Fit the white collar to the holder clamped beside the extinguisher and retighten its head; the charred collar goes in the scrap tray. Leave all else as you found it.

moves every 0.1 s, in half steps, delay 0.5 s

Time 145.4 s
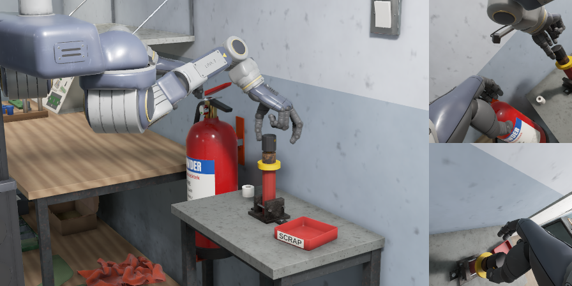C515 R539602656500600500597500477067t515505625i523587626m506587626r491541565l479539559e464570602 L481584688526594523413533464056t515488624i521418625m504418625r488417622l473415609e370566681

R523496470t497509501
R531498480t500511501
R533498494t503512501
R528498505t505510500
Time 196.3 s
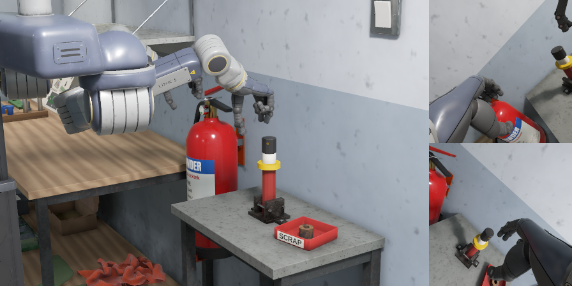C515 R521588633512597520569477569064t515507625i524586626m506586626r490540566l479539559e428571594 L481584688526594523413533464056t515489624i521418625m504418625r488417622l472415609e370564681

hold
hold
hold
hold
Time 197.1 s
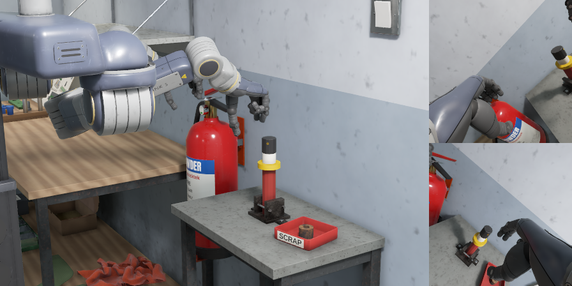C515 R520587630513597522568475568064t515507625i524586626m506586626r490540566l479539559e426572593 L481584688526594522413533464056t515489624i521418625m504418625r488417622l472415609e370564681

hold
hold
hold
hold
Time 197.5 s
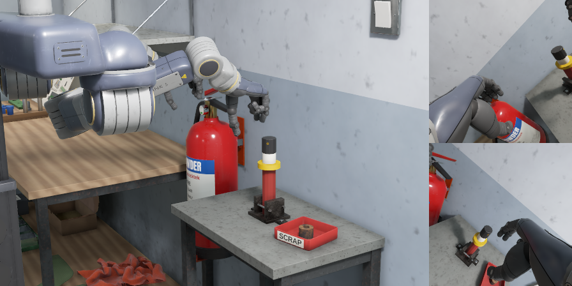C515 R520587630513597522568475568064t515507625i524586626m506586626r490540566l479539559e426572593 L481584688526594522413533464056t515489624i521418625m504418625r488417622l472415609e370564681

done
